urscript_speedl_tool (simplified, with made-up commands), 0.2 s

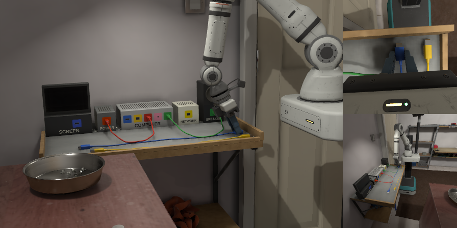R 224 426 1581, 41 91 5, 26 -7 -96, 21. Base. Camera 442, -1 22 97, 100 3 0

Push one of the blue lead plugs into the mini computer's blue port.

speedl(in_tool([-0.003, 0.001, 0.001, 0.00, 0.00, 0.00]), a=5)
rq_move(254)
set_base([0.000, 0.000, 0.00])
